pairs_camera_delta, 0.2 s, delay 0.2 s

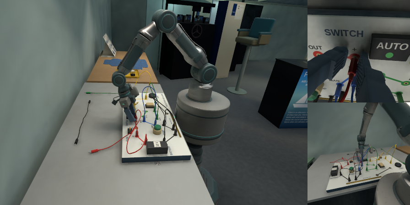R -115 90 1120, 29 88 39, 14 -44 89, 20. Base. Camera 629, 7 -90 -44

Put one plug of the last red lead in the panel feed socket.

position x=+6 y=-13 z=-6 rotation rx=+0.1 ry=-0.8 rz=+1.5 grip=-2 | base forward=+0 left=+0 turn_left=+0.0
